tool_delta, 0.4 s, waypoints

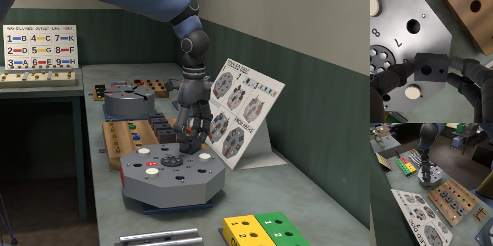R 30 426 1084, 0 100 0, 51 0 86, 53, tips 0 -39 176, 15 37 178, -15 37 178. Camera 1356, 1 33 94, 100 -3 0

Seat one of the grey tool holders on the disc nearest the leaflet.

R531524466500500518509t500495500i500504500m500504500
